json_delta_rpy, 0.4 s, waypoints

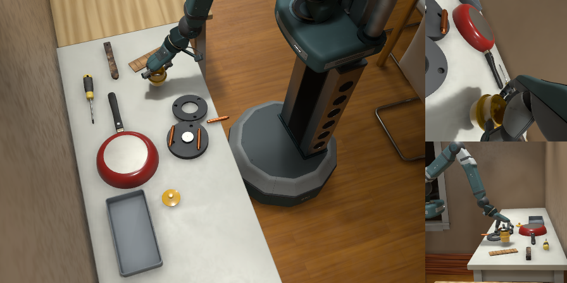R 572 -98 71, 6 -29 -95, 98 19 1, 32, tips 16 15 110, 16 79 111, 7 45 63. Base. Camera 793 875 1293, -21 -46 -87, -92 39 2

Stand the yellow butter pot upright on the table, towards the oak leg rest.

{"arm": {"position": {"x": -0.2, "y": 0.0, "z": -5.4}, "rotation": {"roll": 0.0, "pitch": 0.0, "yaw": 0.1}, "grip": 0.17, "thumb": {"thumb_x": 0.2, "thumb_y": 12.5, "thumb_z": -1.9}, "index": {"index_x": 0.7, "index_y": -12.6, "index_z": -3.4}, "middle": {"middle_x": 0.0, "middle_y": 0.1, "middle_z": 0.0}}}
